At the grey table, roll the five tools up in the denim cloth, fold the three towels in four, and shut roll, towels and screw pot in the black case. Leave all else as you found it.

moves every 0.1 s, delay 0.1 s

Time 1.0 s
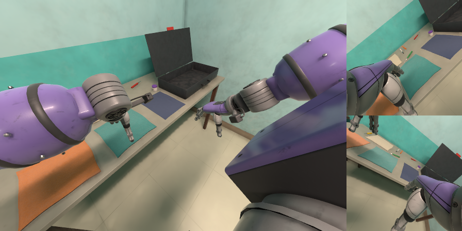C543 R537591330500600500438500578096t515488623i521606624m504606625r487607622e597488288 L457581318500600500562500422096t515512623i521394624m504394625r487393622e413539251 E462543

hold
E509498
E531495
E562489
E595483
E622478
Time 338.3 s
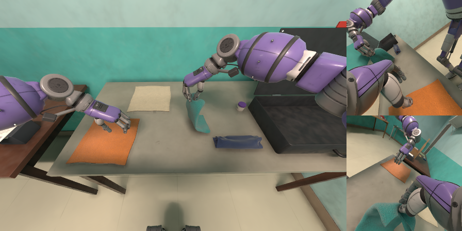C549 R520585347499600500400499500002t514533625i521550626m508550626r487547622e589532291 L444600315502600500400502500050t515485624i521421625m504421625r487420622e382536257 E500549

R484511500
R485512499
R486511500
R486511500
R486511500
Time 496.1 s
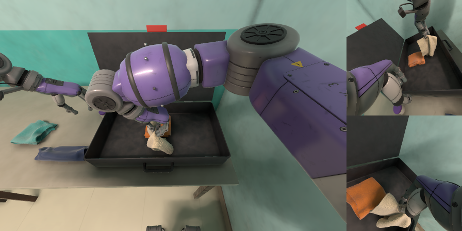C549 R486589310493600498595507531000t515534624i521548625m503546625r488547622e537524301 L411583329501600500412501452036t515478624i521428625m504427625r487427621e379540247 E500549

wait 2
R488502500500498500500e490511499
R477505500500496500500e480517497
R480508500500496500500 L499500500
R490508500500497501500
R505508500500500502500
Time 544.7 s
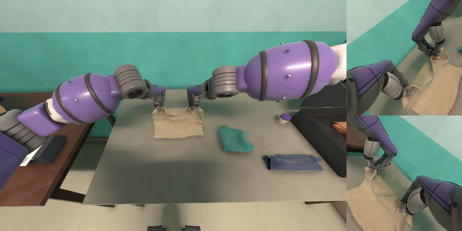C549 R522593343498600506463494593003t513535625i517553626m505551626r488547622e595516286 L487592343502600506463506407001t515465625i522449626m505449626r487453621e410557283 E500549

R500515515 L500516515
R500515515502500500500 L499516514502500500500
R500515514 L499515515502500500500
R500514514502500501500 L500515514
R500514514 L500515513501500499500
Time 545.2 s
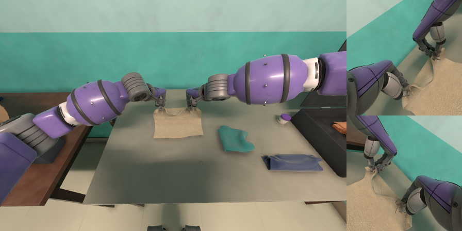C549 R522601351497600508462491592003t513535625i517553626m505552626r488547622e592522289 L487601351503600508463509407001t515465625i522449626m505449626r487453621e412561283 E500549

R501514513 L500514513502500499500
R501513512502500500500 L500513513
R500513512 L500513513502500500500
R500513513502500501500e493508504 L500512512502500499500
R501512513 L499512512
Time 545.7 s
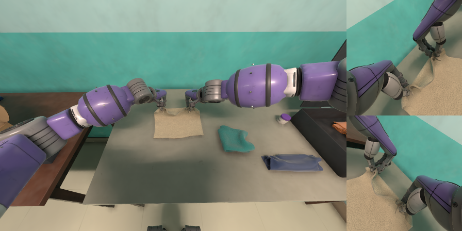C549 R522608358496599511462489592003t513535625i517553626m505552626r488547622e588528292 L487608358504599511463511408001t515465625i522449626m505449626r487453621e416564284 E500549

R501513512 L500512512
R500512511502501501500 L500512512502500500500
R500511511 L499512511
R501511511 L500511510502500499500
R501512511501500500500 L500511511e506501503
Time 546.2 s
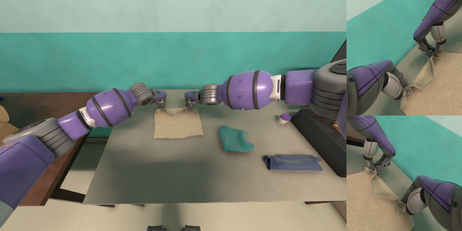C549 R522615364495599513463486592003t513535625i517553626m505552627r488547622e584533294 L487615364505599513463514408001t515464625i522449626m505448626r487453621e420566285 E500549

R500512511502500500500 L500511511501500499500
R500511511502500500500 L500511510
R500510510502500501500 L500511510502500500500
R500510509 L499510510
R501509509 L500509508502500499500
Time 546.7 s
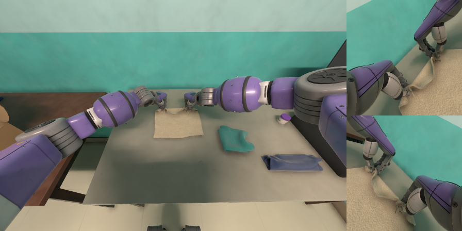C549 R522621370494599515463484591003t513535625i517553626m505552627r488547622e580539295 L487621370506599515463516408001t515464625i522449626m505448626r487453621e424568286 E500549

R501506506501500500500 L500506505
hold
hold
hold
Rt505533486i503482492m500490494 Li497519492m499509495r500499500
Rt504521492i503491496m499499498r499508501 Lt503481493i499508497m499500498r499492502
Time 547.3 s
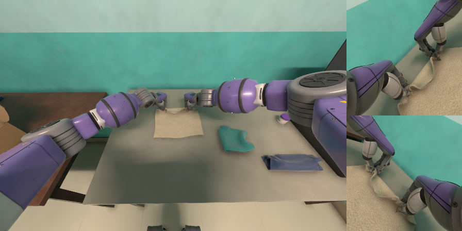C549 R522623372494598516463483591003t513535625i517553626m505552627r488547622e579541296 L487623372507598517463518409001t514464625i522449626m505448626r487453621e426569286 E500549

Rt502497499i503509500m499516500r498524502 Lt501504499i499487501m499488500r498479502
Rt501480499i503521500m499525499r499533501 Lt501520500i500472501m500476501r499473501
Rt500475500i502524500m500522499r501523500 Lt501524500i499472499m500479500r500476499
Rt500480500i501520499m500515499r501509498 Li499481498m500486499r502487499
Rt500492499i500509499r501504498 Lt500508499m500492499r502493499
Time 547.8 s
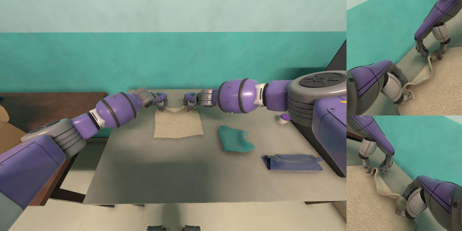C549 R522623372494598516463483591038t515520625i521572626m504574626r487577623e579541295 L487623372507598517463518409037t515480625i522426627m504428626r486426623e425569286 E500549

Rt500499500 Lt500501500m500495500
Rt500501500
Ri500499500 Li500501500
hold
hold
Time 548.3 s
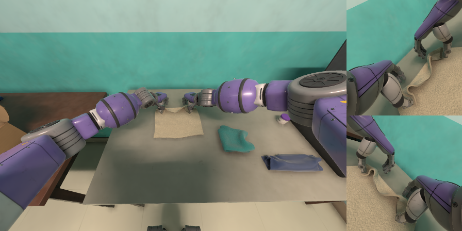C549 R522623372494598516463483591053t515513624i521581625m504581625r488581622e579541295 L487623372507598517463518409052t515487625i521419625m504420625r488420622e425569286 E500549

hold
hold
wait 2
R503501508 L496501508
R507502516500501500500 L493502516500499500500
R508502518 L492502518
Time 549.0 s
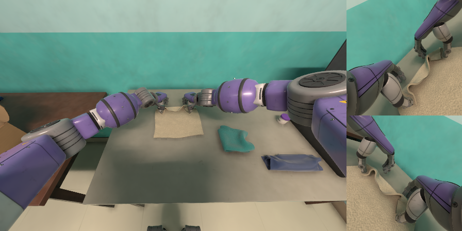C549 R522623373494598516463483591052t515513624i521580625m504581625r488581621e578541296 L486623373507598517463518409051t515487625i521420625m504420625r488419622e426568287 E500549

R507501516500501500500 L493501516500499500500
R507500514 L493500514500498500500
R506500512500502500500 L494500512
R505500510 L495500510500499500500
R504499508500502500500 L496499507500498500500t499500499
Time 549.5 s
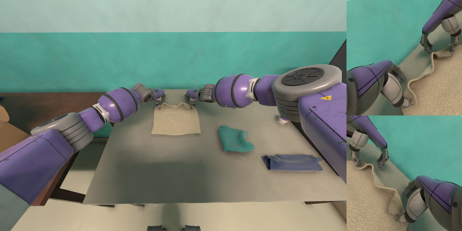C549 R526624381494599516465483592052t515513624i521580625m504581625r488581621e571540298 L482624382506598516466518408052t516487625i521420625m504420625r488419622e431566290 E500549

R503494505500504500500e502501499 L496494505499496501500
R503488504499506499500e507500497 L497488504499494501500
R502481503498507499500 L499482503499493501500
R501478502498507500500 L499479502498493500500t500500501
R501479501498507500500 L499479501498493500500
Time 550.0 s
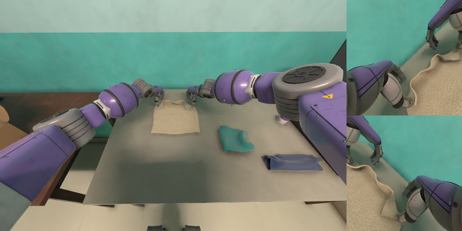C549 R528619384496599515473485595052t515513624i521580625m504581625r488581621e571539298 L481619384504599515473516405051t515487624i521420625m504420625r488419622e432564291 E500549

R500484497497507499500 L499483497497493501500
R499486489496507499500 L500485490496492501500e494492502
R500488481496508499500 L500488481495492501500
R500489470495508500500e515481495 L501490470495492501500
R499491462495508500500 L501491462495492500500
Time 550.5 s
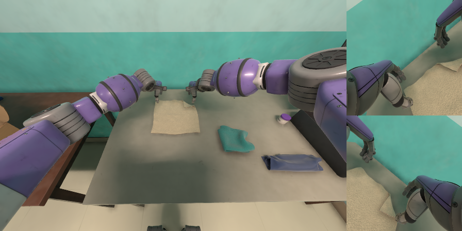C549 R528610380499600510487490599052t515513624i521580625m504581625r488581621e575531298 L480610380501600509487509401051t515486625i521420625m504420625r488419622e429560292 E500549

R499492454494508499500 L502493453494492500500
R499495454495507499500 L502495453495493501500
R499497470497504500500 L501497470497496501500
R499499489498502500500
L500501499498500500500
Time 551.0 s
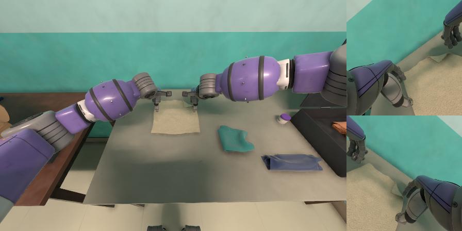C549 R528606359500600503500497600052t515513624i521580625m504581625r488581621e584525294 L481606359500600503500503400051t515486625i521420625m504420625r488419622e420563287 E500549

hold
hold
R500500499
hold
R500508502e496501502 L500507502
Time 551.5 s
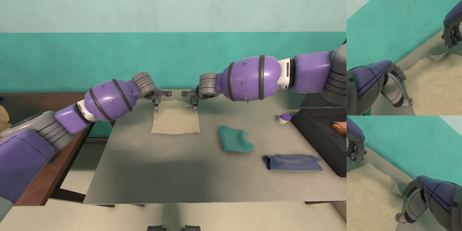C549 R528606359500600501500499600052t515513624i521580625m504581625r488581621e584525294 L481606358500600501500501400051t515486625i521420625m504420625r488419622e420563287 E500549

R500521505 L501520505e504505500
R500529507 L501529506e506508499
R500529506 L501529506e507510498
R500524505 L501525505e506509498
R500520504 L500520503
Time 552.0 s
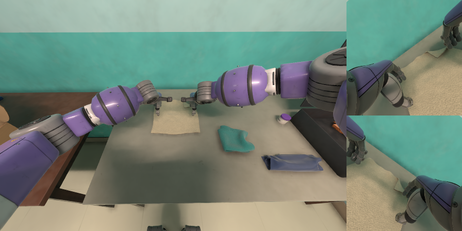C549 R528617361500600501500499600052t515513624i521580625m504581625r488581621e580530296 L481617361500600501500501400051t515486625i521420625m504420625r488419622e423566287 E500549

R500516503 L500516502
R500513501 L500513501
R500510500 L500510500
R500507500 L500508500
R500506500 L500506500
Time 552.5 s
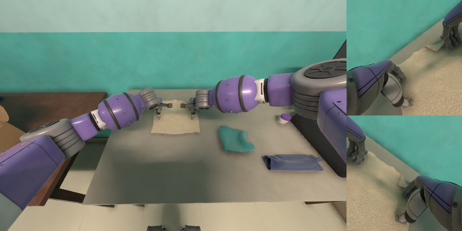C549 R528625362500600501500499600052t515513624i521580625m504581625r488581621e578537296 L481625362500600501500501400051t515486625i521420625m504420625r488419622e425569286 E500549

R500504500 L500504500
R500503500 L500503500
hold
Lt501500499
Li501499500
Ri501501500
Rt500505500i500495500m500495500r500495500 Lt500495500i500505500m500505500r500505500
hold
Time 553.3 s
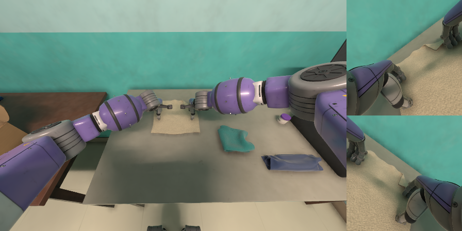C549 R528626362500600501500499600052t515513624i521580625m504580625r488581621e577538297 L481626362500600501500501400052t515487624i521420625m504420625r488419622e426569286 E500549

Rm500495500r500495500 Lm500505500r500505500
Rt500505500i500495500m500495500r500495500 Lt500496500i500505500m500505500r500505500
Ri500495500m500495500r500495500 Li500505500m500505500r500505500
Rt500504500i500495500m500495500r500495500 Lt500496500i500505500m500505500r500505500
Rt500505500i500495500m500496500r500495500 Lt500496500i500505500m500505500r500505500
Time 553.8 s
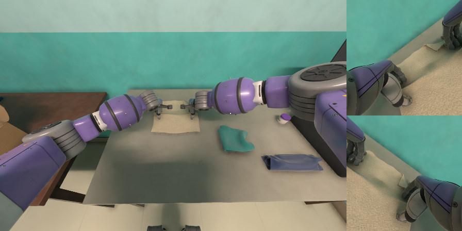C549 R528626362500600501500499600040t515517624i521573625m504573625r488573622e577538297 L481626362500600501500501400040t515482624i521427625m504427625r488427622e426569286 E500549

Ri500495500m500496500r500495500 Li500505500m500505500r500505500
Rt500505500i500495500m500496500r500495500 Lt500496500i500505500m500505500r500505500
Rt501505500i500495500m500496500r500495500 Lt500496500i500505500m500505500r500505500
Rt501506500i500495500m500496501r500495500 Lt500496500i500505500m500505500r500505500
Rt500506500i500495500m500496501r500495500 Lt500496500i500505500m500505500r500505500
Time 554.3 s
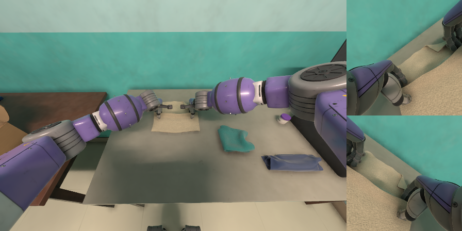C549 R528626362500600501500499600029t515522625i521566625m504567625r488565622e577538297 L481626362500600501500501400028t515478624i521434625m504435625r488435622e426569286 E500549

Rt500506500i500495500m500495500r500495500 Lt500495500i500505500m500505500r500505500
Rt500506500i500495500m500494500r500495500 Li500505500m500505500r500505500
Rt500506500i500494500m500495500r500495500 Lt500495500i500505500m500505500r500506500
Rt500507500i500494500m500495500r500495500 Lt500495500i500505500m500505500r500506500
Rt500507500i500494500m500495500r500495500 Lt500494500i500506500m500505500r500506500
